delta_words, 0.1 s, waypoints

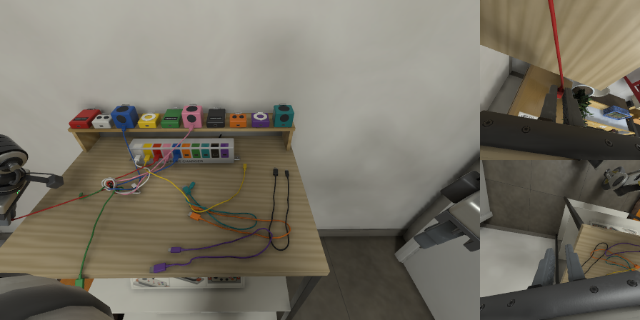R 300 310 165, -8 98 16, -90 0 -44, 19. L -564 444 285, -49 87 -11, 23 0 -97, 11. Base. Head 25 42. Camera 504, 0 67 74, 100 0 0

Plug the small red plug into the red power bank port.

R down 1 tipaway 0 L left 2 down 1 near 2 tipaway 0 close 11 B500500500 E497499
